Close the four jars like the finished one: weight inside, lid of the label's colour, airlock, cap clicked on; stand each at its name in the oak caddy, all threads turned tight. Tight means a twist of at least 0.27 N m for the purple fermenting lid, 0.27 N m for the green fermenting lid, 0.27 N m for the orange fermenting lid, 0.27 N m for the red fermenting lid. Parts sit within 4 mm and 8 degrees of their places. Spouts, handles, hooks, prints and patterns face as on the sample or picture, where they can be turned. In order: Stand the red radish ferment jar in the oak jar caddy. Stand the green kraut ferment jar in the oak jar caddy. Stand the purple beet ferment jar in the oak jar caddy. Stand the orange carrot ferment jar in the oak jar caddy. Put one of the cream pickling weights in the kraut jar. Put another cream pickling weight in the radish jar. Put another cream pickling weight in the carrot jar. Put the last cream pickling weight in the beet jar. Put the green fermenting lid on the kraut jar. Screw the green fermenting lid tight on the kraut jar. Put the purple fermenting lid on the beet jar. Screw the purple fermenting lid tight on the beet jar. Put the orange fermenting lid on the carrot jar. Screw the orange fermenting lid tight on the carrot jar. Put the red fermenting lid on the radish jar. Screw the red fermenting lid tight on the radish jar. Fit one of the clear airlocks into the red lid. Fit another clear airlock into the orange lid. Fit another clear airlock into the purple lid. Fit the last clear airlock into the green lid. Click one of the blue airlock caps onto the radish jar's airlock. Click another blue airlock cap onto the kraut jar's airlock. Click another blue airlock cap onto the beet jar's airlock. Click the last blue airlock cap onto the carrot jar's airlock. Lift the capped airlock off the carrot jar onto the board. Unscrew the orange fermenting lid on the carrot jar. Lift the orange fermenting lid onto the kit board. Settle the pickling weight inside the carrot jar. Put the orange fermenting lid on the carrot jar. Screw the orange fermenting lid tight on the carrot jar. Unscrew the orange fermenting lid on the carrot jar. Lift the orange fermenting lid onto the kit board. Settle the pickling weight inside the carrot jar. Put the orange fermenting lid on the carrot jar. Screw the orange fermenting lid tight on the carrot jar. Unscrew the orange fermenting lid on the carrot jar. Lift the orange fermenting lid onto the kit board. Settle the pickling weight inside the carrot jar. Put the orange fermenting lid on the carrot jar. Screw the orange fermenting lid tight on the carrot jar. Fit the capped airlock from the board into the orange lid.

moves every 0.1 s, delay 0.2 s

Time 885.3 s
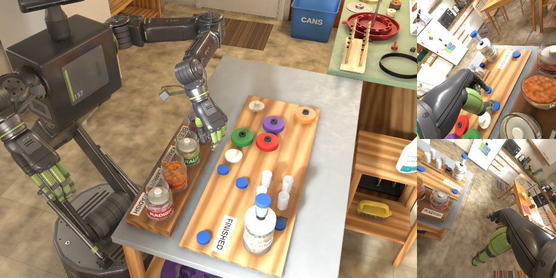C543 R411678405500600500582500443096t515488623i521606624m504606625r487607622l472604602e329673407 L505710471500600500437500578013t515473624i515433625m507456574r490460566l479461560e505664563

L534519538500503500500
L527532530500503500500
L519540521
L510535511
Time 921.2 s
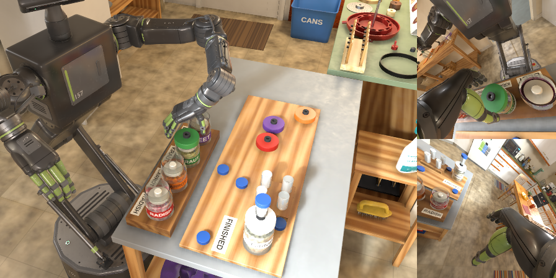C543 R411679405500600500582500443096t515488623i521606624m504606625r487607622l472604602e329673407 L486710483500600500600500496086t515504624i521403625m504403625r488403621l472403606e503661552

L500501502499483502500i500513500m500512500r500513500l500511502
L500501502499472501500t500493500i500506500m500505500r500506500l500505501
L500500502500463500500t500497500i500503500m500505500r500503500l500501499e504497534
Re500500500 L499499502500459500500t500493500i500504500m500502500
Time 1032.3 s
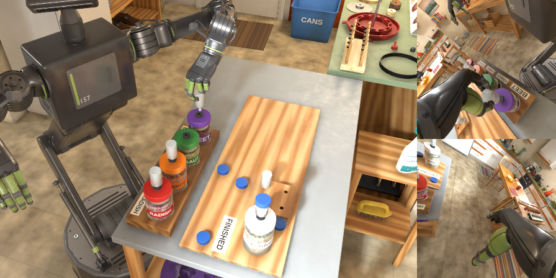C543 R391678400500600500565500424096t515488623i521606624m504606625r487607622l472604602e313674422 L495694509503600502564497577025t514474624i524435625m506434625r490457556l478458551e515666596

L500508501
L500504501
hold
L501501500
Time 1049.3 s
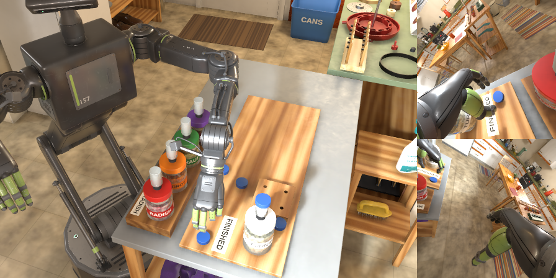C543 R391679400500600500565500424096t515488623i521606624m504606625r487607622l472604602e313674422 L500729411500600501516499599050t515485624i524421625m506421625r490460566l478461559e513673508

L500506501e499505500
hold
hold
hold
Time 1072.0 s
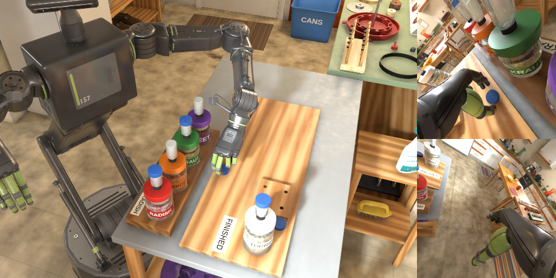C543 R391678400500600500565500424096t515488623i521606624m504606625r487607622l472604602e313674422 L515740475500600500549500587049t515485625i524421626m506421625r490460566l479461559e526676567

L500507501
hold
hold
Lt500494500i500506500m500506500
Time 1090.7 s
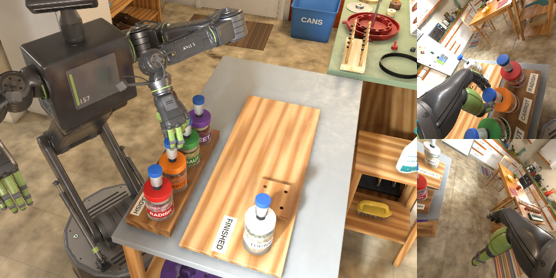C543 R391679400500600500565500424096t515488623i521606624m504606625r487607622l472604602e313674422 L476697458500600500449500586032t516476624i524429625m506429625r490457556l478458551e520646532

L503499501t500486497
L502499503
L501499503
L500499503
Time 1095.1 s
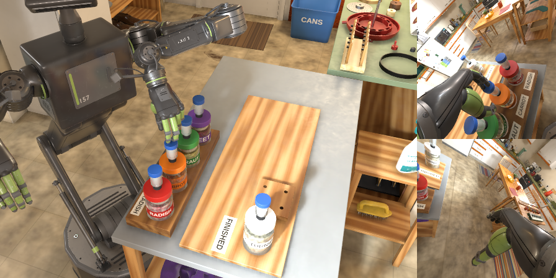C543 R391678401500600500565500424096t515488623i521606624m504606625r487607622l472604602e313674422 L472695464503600494449506586048t515485625i524423625m506422625r490460566l478461560e520645535

L501504502i500482500m501482502
L502499501i500485499m500485501
L501492500i499500500m500486501
L497483501i500506500e495487501
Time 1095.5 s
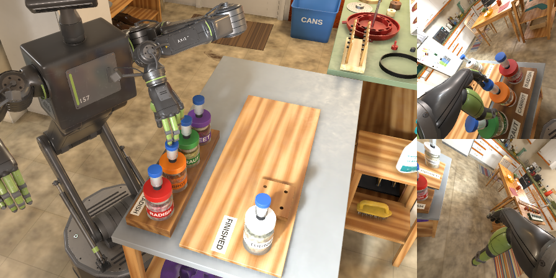C543 R391678400500600500565500424096t515488623i521606624m504606625r487607622l472604602e313674422 L472694465502600498449503586073t515495625i524404625m507409626r490460566l478461560e520644535

L491473504m500505499
L480470509m500509499
L469472513i500501500
L458472516
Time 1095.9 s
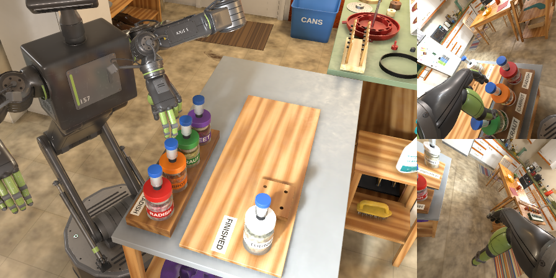C543 R391679400500600500565500424096t515488623i521606624m504606625r487607622l472604602e313674422 L470686465500600500449500586073t515495625i524410625m507405626r490460566l478461560e518639535

L452471517
L456474516m500501500
L464480514
L476493510
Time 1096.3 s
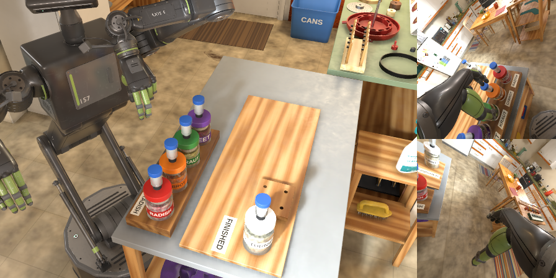C543 R391679400500600500565500424096t515488623i521606624m504606625r487607622l472604602e313674422 L451674471500600499449501586070t515495625i524410625m507410625r490460566l478461560e509627528

L486505506
L494507504
Le496496500
hold
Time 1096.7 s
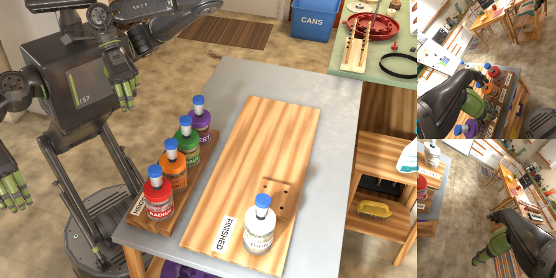C543 R391678400500600500565500424096t515488623i521606624m504606625r487607622l472604602e313674422 L441673475500600500449500586070t515495625i524410625m507411625r490460566l478461560e501620524

L500499501
Lt500496500i500505500m500505500
L501497500
Lt500496500i500505500m500505500
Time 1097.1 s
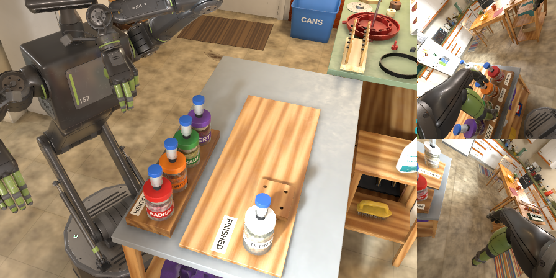C543 R391679400500600500565500424096t515488623i521606624m504606625r487607622l472604602e313673422 L441673475500600500449500586070t515495625i524410625m507411625r490460566l478461560e500619524

L501498501t500496500i500505500m500505500
Lt500496500i500505500
Lt500496500i500503500
Lt501496500i500502500m500502500
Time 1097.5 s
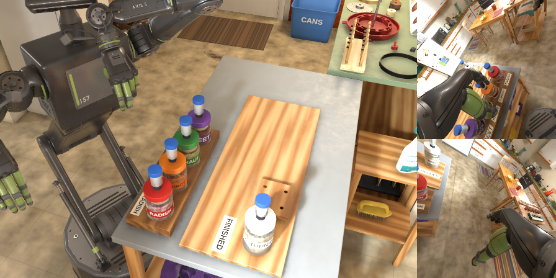C543 R391679400500600500565500424096t515488623i521606624m504606625r487607622l472604602e313673422 L441672475500600500449500586057t515490625i524418625m506418625r490460566l478461560e500619524

L503500500t500498500m500501500
L513502495t501492499i500505499m500505499r500500499l501500499
L526505489t500501500i500499500m500499500r500499500l501500500
L540508482t500502500i500498500m500499500r500499500
L549511478r500500501
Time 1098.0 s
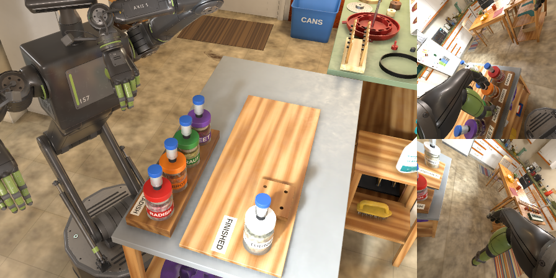C543 R391679400500600500565500424096t515488623i521606624m504606625r487607622l472604602e313673422 L443673474500600500449500586049t515485624i524421625m506421625r490460566l479461559e502620525

L551512476500499500500
L549512477
L541515481
L531518486
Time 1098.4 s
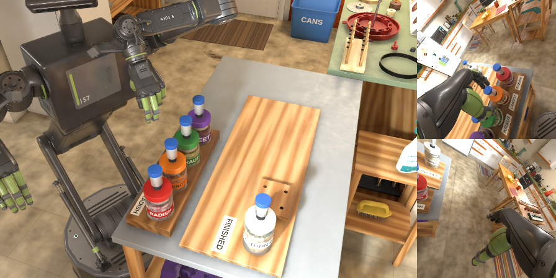C543 R391678400500600500565500424096t515488623i521606624m504606625r487607622l472604602e313673422 L463677464500600500449499586052t515487624i524419625m506420625r490460566l479461560e513632530

L518520492e507513504
L508519497
L502513501
L500507502
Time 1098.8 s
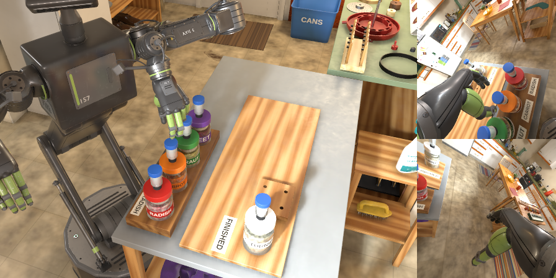C543 R391679400500600500565500424096t515488623i521606624m504606625r487607622l472604602e313673422 L477686457500600501449500586052t515487624i524419625m506420625r490460566l479461560e519642533

hold
hold
hold
L498506501
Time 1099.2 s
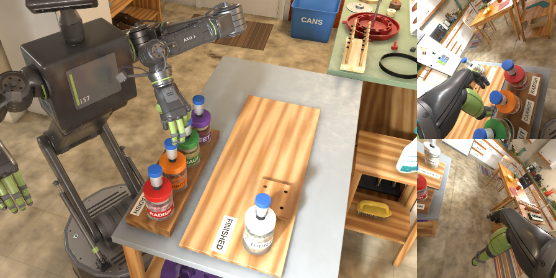C543 R391679400500600500565500424096t515488623i521606624m504606625r487607622l472604602e313673422 L477690457500600500448500586052t515487624i524419625m506420625r490460566l479461560e519643533

L497514500
L498519501
L499520501
L500518501
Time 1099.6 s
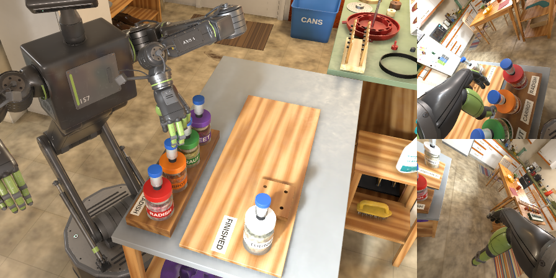C543 R391679400500600500565500424096t515488623i521606624m504606625r487607622l472604602e313673422 L477693457500600500448500586052t515487624i524419625m506420625r490460566l479461560e519644532

L500516502
L500514502
L501512501
L501507501
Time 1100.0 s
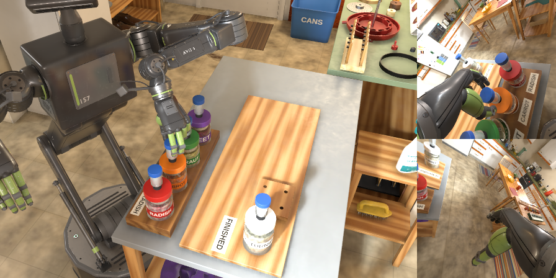C543 R391679400500600500565500424096t515488623i521606624m504606625r487607622l472604602e313674422 L476701457500600500448500586052t515487624i524419625m506420625r490460566l479461560e520648530

L500502502
hold
hold
L500499501t500493500i500506500m500505500
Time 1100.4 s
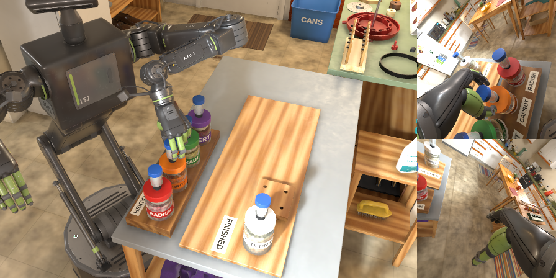C543 R391679400500600500565500424096t515488623i521606624m504606625r487607622l472604602e313673422 L476705457500600500448500586052t515487624i524419625m506420625r490460566l479461560e521650530

Lt500487500i500512500m500512500
Lt500488500i500512500m500512500
Li500508500
Lt500495499i500502500m500502500r500500499l500500499
Lt501489497i499504499m500504498r500500497l500500498
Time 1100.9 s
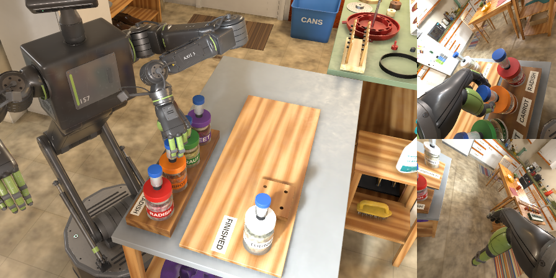C543 R391679400500600500565500424096t515488623i521606624m504606625r487607622l472604602e313673422 L476705457500600500448500586029t515475625i524431625m506431625r490460566l479461560e521650530

Lt502482495i499508498m499507497l500500497
Lt501483495m499508497r500500497
Lt501483495i499510497m500510497r500500497l501500497
L500498501m500510497r500500497e500497501
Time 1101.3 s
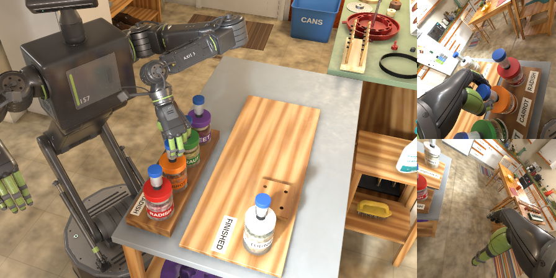C543 R391679400500600500565500424096t515488623i521606624m504606625r487607622l472604602e313673422 L476705457500600500448500586025t516472624i524432625m506432625r490460564l479461558e521650530

L500497501r500500497l501499498e499495501
L500496502r500500497l500500498
L500496502
L501495502t501482495r500499497l500500498
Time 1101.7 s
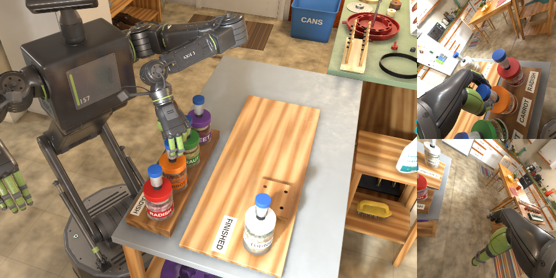C543 R391679400500600500565500424096t515488623i521606624m504606625r487607622l472604602e313674422 L476704457500600500448500586025t515472624i524433625m506433625r490460561l480461555e520649530

L501495501
hold
Lr499499499l500499499
hold
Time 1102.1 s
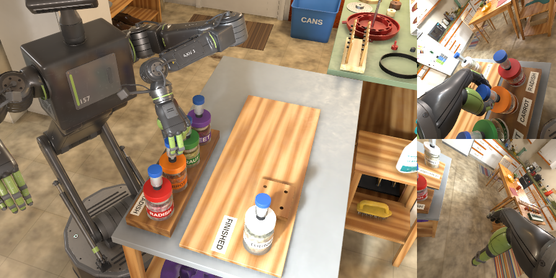C543 R391679400500600500565500424096t515488623i521606624m504606625r487607622l472604602e313674422 L476703457500600500448500586025t515473624i524433625m506433625r491459557l479460552e520649531

hold
L500486502r500498499l500499499
L502474502
L512472501
L522478500
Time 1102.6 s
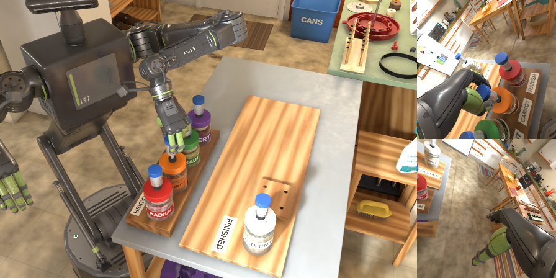C543 R391679400500600500565500424096t515488623i521606624m504606625r487607622l472604602e313674422 L477699457500600500448500586025t515473624i524433625m506433625r490458556l478459551e520648531

L532493500
L539509500
L547520500e510518524
L553524499
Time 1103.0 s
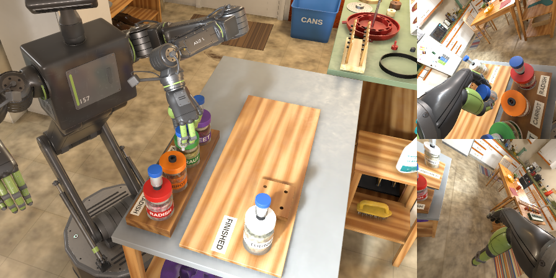C543 R391679400500600500565500424096t515488623i521606624m504606625r487607622l472604602e313674422 L487693457500600500448500586025t515473624i524433625m506433625r490457556l478459551e521647537

L555525499
L555525499
L555525499
L555525499
